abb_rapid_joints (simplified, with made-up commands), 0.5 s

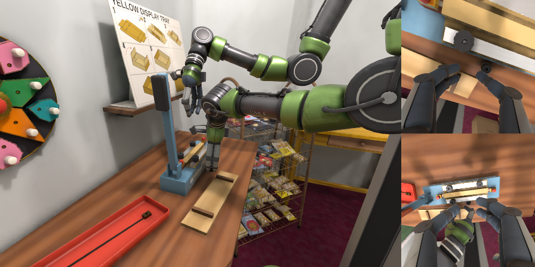R joints -12 12 97 39 -95 113, 529 -54 214, 0 0 -100, -5 -100 0, 29, tips 0 -23 145, 12 23 147, -12 22 147. L joints -28 -1 86 30 -61 121, 433 -7 51, 4 6 -100, 23 -97 -5, 30, tips 0 23 145, 12 -23 147, -12 -23 147. Torso joints 826. Base. Camera 274 569 382, 31 -88 -35, -94 -34 2
T_ROB_R: MoveAbsJ [-12.1,12.3,97.1,38.8,-95.5,113.4], v10, fine, tool0;
T_ROB_R: g_MoveTo 28.6;
T_ROB_R: Set_thumb [0.0,-23.4,145.3];
T_ROB_R: Set_index [11.5,22.5,146.8];
T_ROB_R: Set_middle [-11.5,22.1,147.0];
T_ROB_L: MoveAbsJ [-27.8,-1.0,86.5,29.5,-60.9,120.9], v10, fine, tool0;
T_ROB_L: g_MoveTo 29.6;
T_ROB_L: Set_thumb [0.0,23.4,145.5];
T_ROB_L: Set_index [11.5,-23.3,146.7];
T_ROB_L: Set_middle [-11.5,-23.3,146.7];
Set_torso [826.0];
Set_base [0.0,0.0,0.0];

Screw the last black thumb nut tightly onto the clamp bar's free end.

T_ROB_R: MoveAbsJ [-12.0,12.0,98.2,38.0,-95.1,115.7], v10, fine, tool0;
T_ROB_R: g_MoveTo 28.4;
T_ROB_R: Set_thumb [0.0,-23.1,145.2];
T_ROB_R: Set_middle [-11.5,22.2,147.0];
T_ROB_L: MoveAbsJ [-30.5,5.6,78.1,31.4,-61.7,120.3], v100, fine, tool0;
T_ROB_L: g_MoveTo 30.4;
T_ROB_L: Set_thumb [0.0,24.2,145.7];
T_ROB_L: Set_index [11.5,-23.3,147.0];
T_ROB_L: Set_middle [-11.5,-23.3,146.9];
Set_base [-0.1,0.1,0.0];
